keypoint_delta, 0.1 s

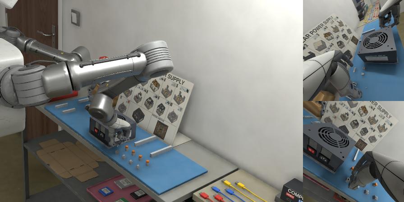R -61 865 1482, 0 100 1, 75 -1 66, 0, tips 18 42 122, 19 59 124, 7 48 69, -11 45 62. L -172 814 1784, 0 100 0, -99 0 15, 54, tips 11 -3 134, 16 -99 135, 7 -47 80, -11 -44 71. Base. Camera 922, 4 41 91, 100 -9 0

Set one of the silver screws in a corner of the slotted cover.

R513471528498500503505499509t501508497i502491495m500501499r499501499 L500500500505501500496501501t500500500i500500500m500500500r500500500 B500500500
